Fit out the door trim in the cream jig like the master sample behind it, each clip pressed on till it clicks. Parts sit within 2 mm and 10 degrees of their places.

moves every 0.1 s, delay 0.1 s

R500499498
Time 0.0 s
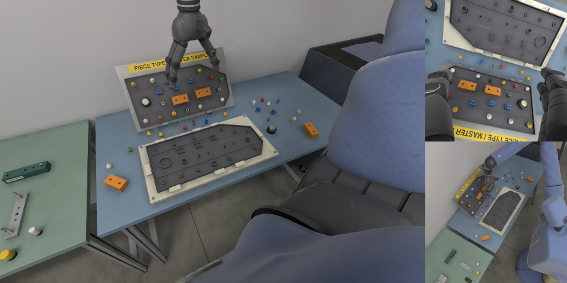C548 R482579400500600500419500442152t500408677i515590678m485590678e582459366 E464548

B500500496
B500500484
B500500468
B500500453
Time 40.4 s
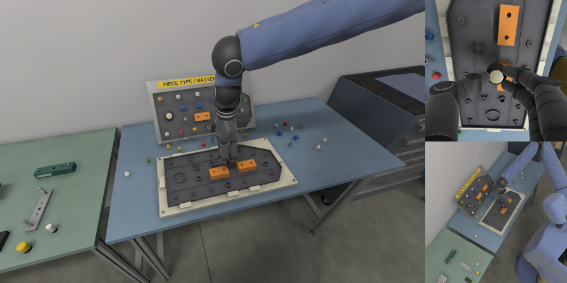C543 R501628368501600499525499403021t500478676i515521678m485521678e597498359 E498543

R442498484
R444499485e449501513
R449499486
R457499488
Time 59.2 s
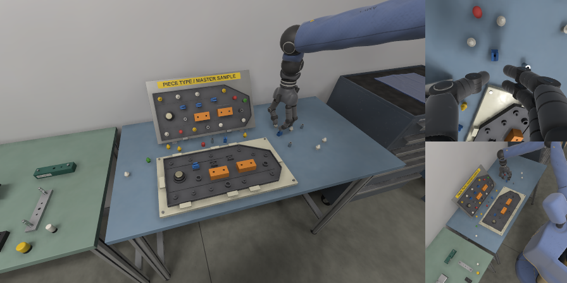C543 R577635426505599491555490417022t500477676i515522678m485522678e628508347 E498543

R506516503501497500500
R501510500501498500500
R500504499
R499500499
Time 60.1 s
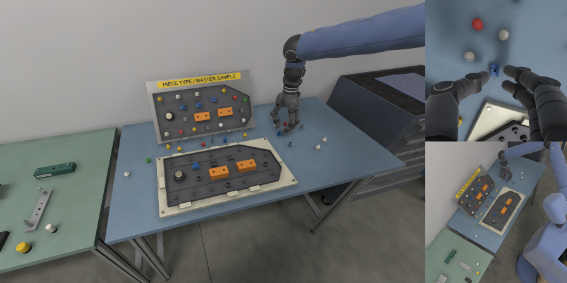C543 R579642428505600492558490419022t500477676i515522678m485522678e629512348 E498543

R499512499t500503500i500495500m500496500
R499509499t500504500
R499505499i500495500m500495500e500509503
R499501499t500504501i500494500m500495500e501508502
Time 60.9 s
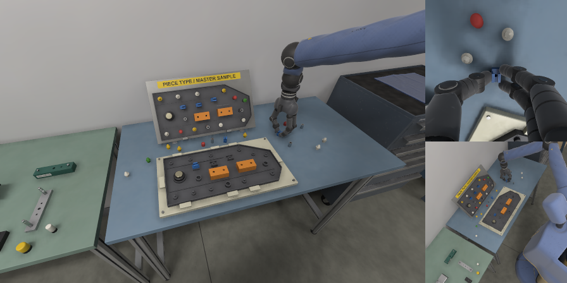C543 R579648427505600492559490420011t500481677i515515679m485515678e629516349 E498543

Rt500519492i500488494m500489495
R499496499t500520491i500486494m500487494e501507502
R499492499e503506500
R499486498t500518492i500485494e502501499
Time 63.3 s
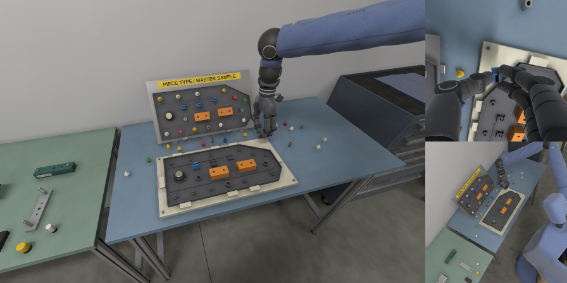C543 R544633404505599491538490408006t500484676i515514678m485512677e622509351 E498543

R450498467499507501500e476491510
R454499468499507500500e480500511
R459499472499508500500e482504511
R465499477499508501500e484506510
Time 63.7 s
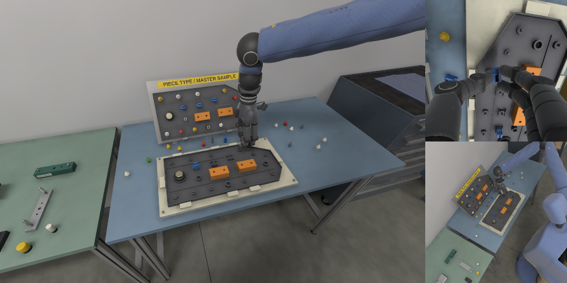C543 R525633391504599490527490404006t500484676i515514678m485512677e613506355 E498543

R473501482499508501500e490507508
R481504487499507500500
R490508492499506500500t500515494i500485494m500492497
R495511497499504501500t500511496i500488495m500494498
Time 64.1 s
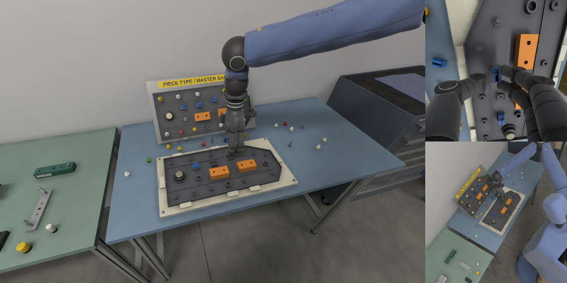C543 R515634384503599489517489402006t500484676i515514678m485512677e608509358 E498543

R499508499500502501500
R500503500
R499501499t500512495m500494498
hold
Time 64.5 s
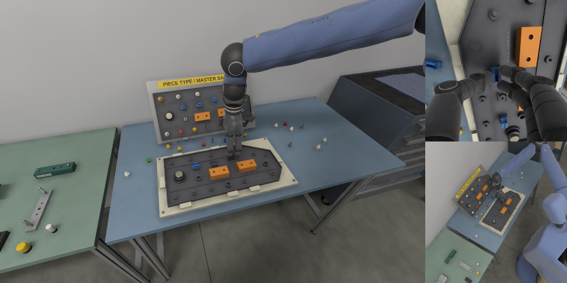C543 R514638384502599489514489402007t500484676i515514678m485513677e609511359 E498543

hold
hold
R500501498501501500500
R500503498502501500500
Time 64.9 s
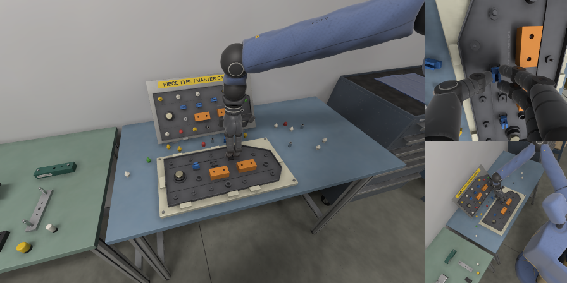C543 R514638384501599489514489402007t500484676i515514678m485513677e609511359 E498543

R499503498502501500500
R499503499
R499503499
R499503499
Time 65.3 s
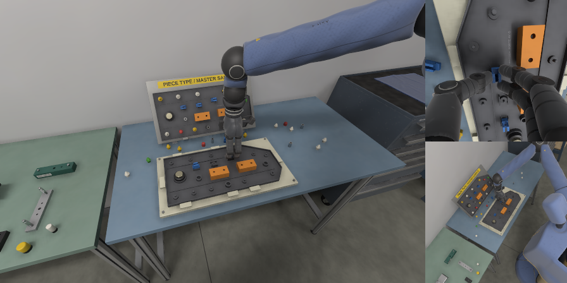C543 R514640384501600491513491401007t500484676i515514678m485513677e609512359 E498543

hold
hold
hold
R499502499
R499505499
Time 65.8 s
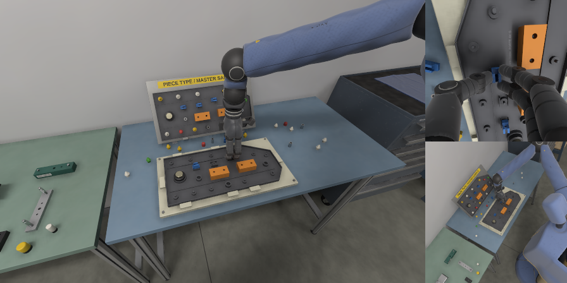C543 R514641384501600491513491401007t500484676i515514678m485513677e609513359 E498543

R499506499
R500508499t500514494i500486494m500493497
R500509499t500515494i500485494m500491497
R500510499t500517492m500488495
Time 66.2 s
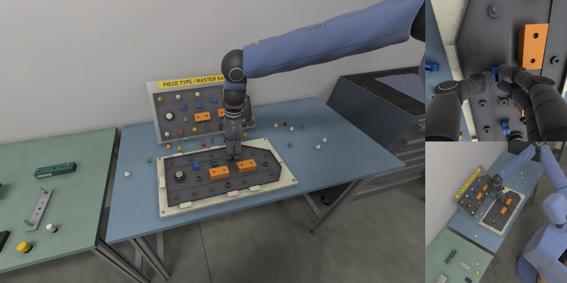C543 R514642384501600491513491401006t500484676i515514678m485513676e609514360 E498543

R500510499
Rm500488496
hold
hold
R500505499t500509497i500492498m500494499
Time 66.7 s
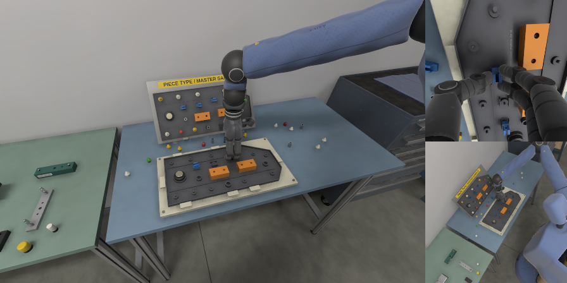C543 R514642385501600491513491401006t500485675i515514677m485513676e609514361 E498543

R500501499t500499500i500499500m500499500
R500500499t500498500i500501500m500501500
R500499498t500498500i500502500m500502500e501498499
R500496498m500502500e501495498
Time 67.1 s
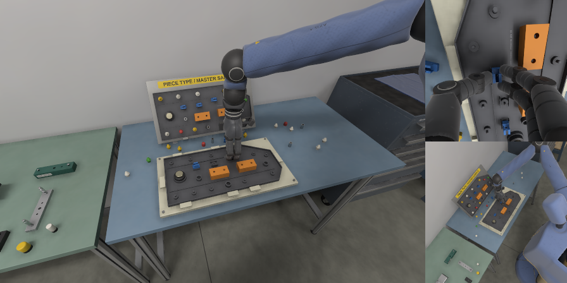C543 R514642384501600491513490401010t500483675i515516678m485514676e609514360 E498543

R499492498
R499490499
R499491499
R499489499
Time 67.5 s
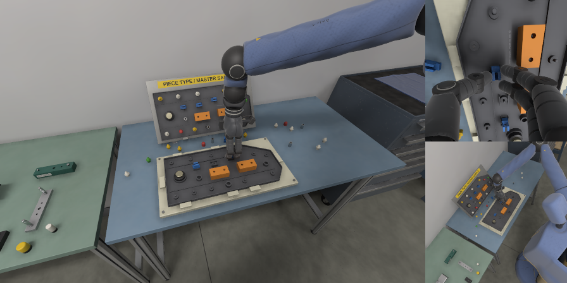C543 R515639384501600491513491401012t500482676i515517678m485516676e609511359 E498543

R499487499500499500500t500497500i500505500m500504501
R499485501500495500500t500496501m500505501
R498487503501491500500t500496501m500505501
R498491507501486500500
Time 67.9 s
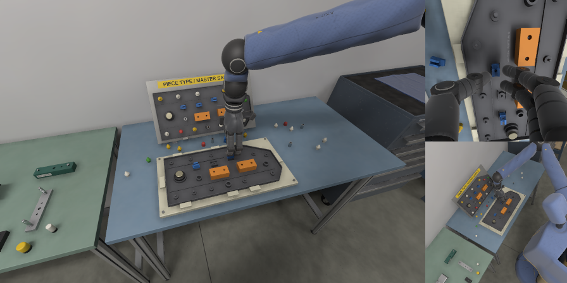C543 R514634385501600492520491402019t500478676i515521678m485520677e609507357 E498543

R498495511501482500500t500498500m500502501
R497498516501480500500
R496498521501480500500t500499500e486494504
R496499526501480500500e483494505
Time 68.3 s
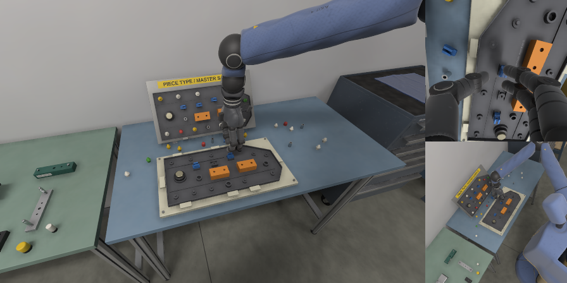C543 R514633392503600493546492411022t500477676i515522678m485522678e605505358 E498543

R496498530501480500500e482495505
R496499530501480500500
R496499529501481500500
R496499527501480500500
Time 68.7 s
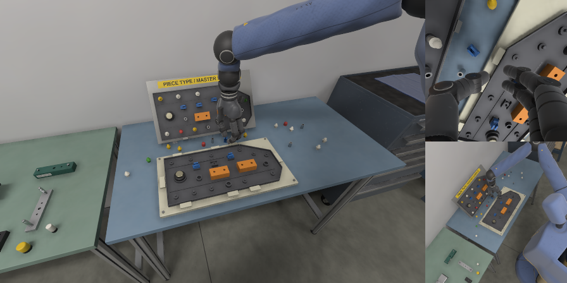C543 R513633403505600494566492426023t500477676i515522678m485522678e599503360 E498543

R496500525501480499500
R496504521501480499500
R497508518501480499500
R498512512501480499500
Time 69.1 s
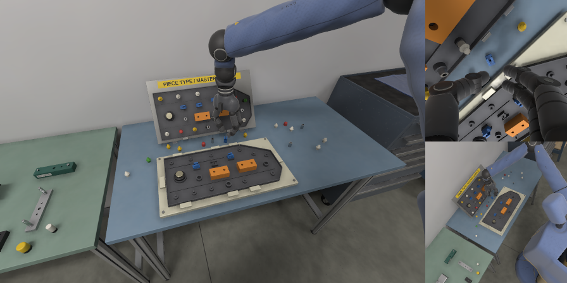C543 R512635414508600496587491451023t500477676i515522678m485522678e590502363 E498543

R498513508501480500500e487502504
R499512503500481500500
R499508501500481499500
R499505499501485499500
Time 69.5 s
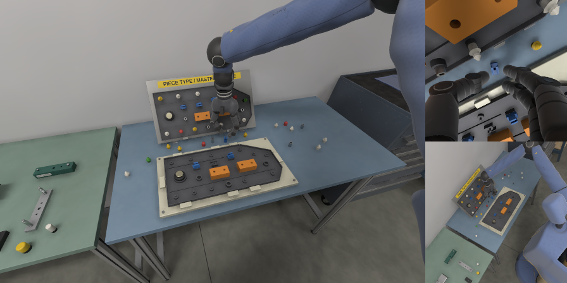C543 R511640416509600497597490478023t500477676i515522678m485522678e585502364 E498543

R499503499501489499500
hold
R499500499500498500500
R499499499
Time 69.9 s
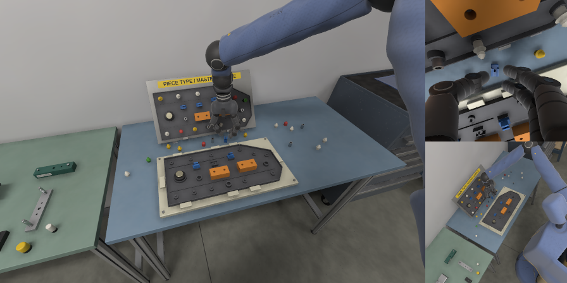C543 R511641417510599499599490488023t500477676i515522678m485522678e584501364 E498543

hold
R499499499
R499503498500498500500e501509504
R499508498500495500500e504516506
R499512499e506521507
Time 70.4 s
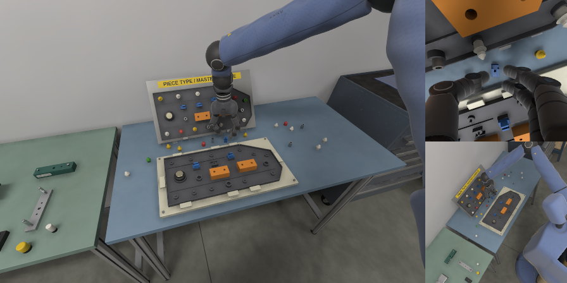C543 R511643416510599499599490490023t500477676i515522678m485522678e585504365 E498543

R499512500t500504500i500496500m500496500e503521507
R500510499i500495500m500495500
R499506499t500505500i500495500m500495500
Rt500504500i500495500m500495500
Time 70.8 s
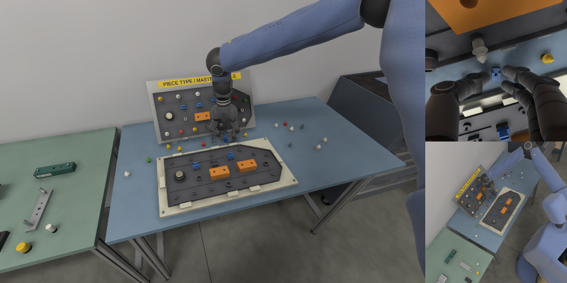C543 R511647416510600499599490492017t500479676i515519678m485519678e586509366 E498543

Rt500504500i500495500m500495500
Rt500499500i500495500m500495500
Rt500504499i500497499m500497499
Rt500512495i500493496m500493496
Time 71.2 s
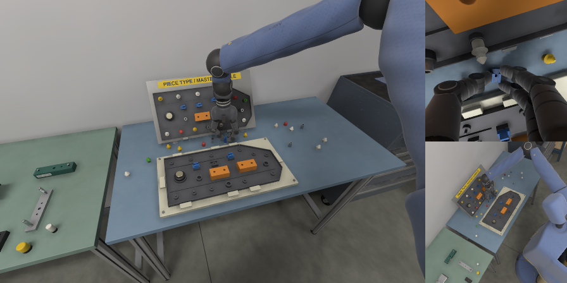C543 R511648416510600499599490492011t500481677i515515679m485515679e586509366 E498543

Rt500519491i500488494m500488494
R499496499t500519491i500487494m500487494
R499492499m500486494
R499486499t500517493
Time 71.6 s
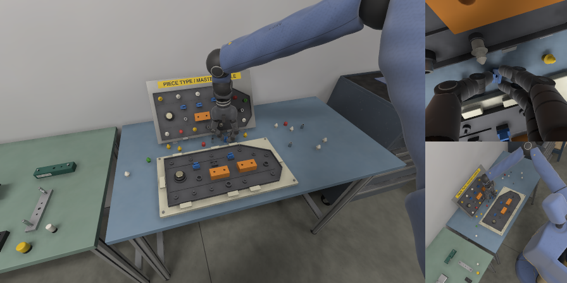C543 R511647416510600499599490492006t500485675i515513677m485515678e586509366 E498543

R499482498i500489496m500485494
R499482499
R499485499
R499492499
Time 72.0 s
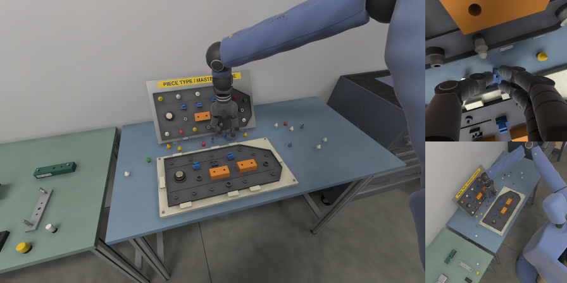C543 R511641416510600500599490492006t500485675i515512677m485515678e587505365 E498543

hold
hold
hold
R499494498500504500500
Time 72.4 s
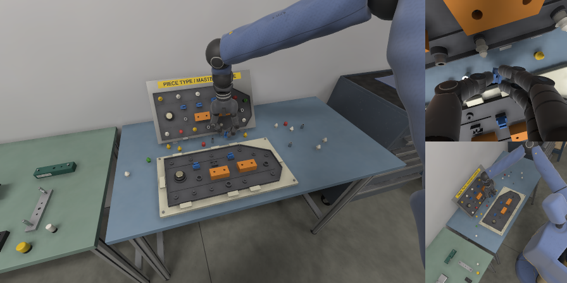C543 R511640416510600499599490492006t500485675i515512677m485515678e587505364 E498543

R499489497500509500500
R497483491500514500500
R494482484500518500500
R491486476500519500500
